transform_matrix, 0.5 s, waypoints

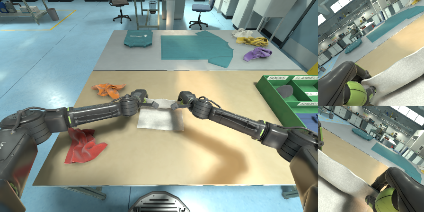R 571 -109 890, 27 19 -94, 96 4 29, 0, tips 15 43 122, 16 59 125, 4 57 124, -12 53 121, -28 55 109. L 586 76 888, 28 -12 -95, -95 6 -29, 0, tips 17 -50 121, 23 -59 127, 3 -53 124, -13 -50 122, -27 -52 109. Base. Head 0 50. Camera 101 0 1441, 64 0 -77, 0 -100 0
right matrix: -0.089 0.958 0.274 0.571 0.981 0.037 0.189 -0.109 0.171 0.285 -0.943 0.890; gripper: 0.000; thumb: 0.015 0.043 0.122; index: 0.016 0.059 0.125; middle: 0.004 0.057 0.124; ring: -0.012 0.053 0.121; little: -0.028 0.055 0.109
left matrix: -0.092 -0.954 0.285 0.586 -0.991 0.061 -0.117 0.076 0.094 -0.293 -0.951 0.888; gripper: 0.000; thumb: 0.017 -0.050 0.121; index: 0.023 -0.059 0.127; middle: 0.003 -0.053 0.124; ring: -0.013 -0.050 0.122; little: -0.027 -0.052 0.109
base: 0.000 0.000 0.000
head: 0.001 0.872

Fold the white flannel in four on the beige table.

right matrix: -0.097 0.883 0.459 0.529 0.984 0.014 0.179 -0.109 0.152 0.469 -0.870 0.870; thumb: 0.020 0.073 0.106; index: 0.019 0.038 0.116; middle: 0.005 0.049 0.120
left matrix: -0.135 -0.875 0.464 0.547 -0.987 0.079 -0.137 0.077 0.083 -0.477 -0.875 0.869; gripper: 0.001; thumb: 0.020 -0.075 0.105; index: 0.019 -0.035 0.116; middle: 0.005 -0.045 0.121; ring: -0.013 -0.049 0.122
